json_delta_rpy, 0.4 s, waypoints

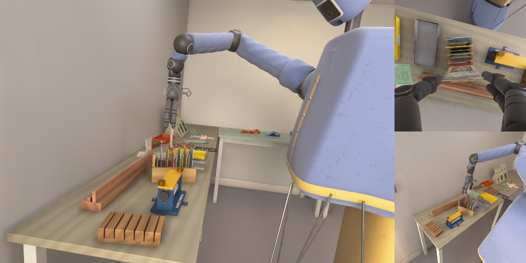R 698 -151 280, 0 0 -100, -31 95 0, 91, tips 0 -50 176, 15 57 178, -15 71 178. Camera 299 844 428, 25 -95 -17, -96 -27 9

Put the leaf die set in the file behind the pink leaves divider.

{"arm": {"position": {"x": 0.5, "y": 0.4, "z": -95.2}, "rotation": {"roll": -0.4, "pitch": -0.1, "yaw": 0.5}, "grip": 0.58, "thumb": {"thumb_x": 0.0, "thumb_y": 1.8, "thumb_z": -0.2}, "index": {"index_x": 0.0, "index_y": -2.6, "index_z": -0.1}, "middle": {"middle_x": 0.0, "middle_y": -0.2, "middle_z": -0.1}}}
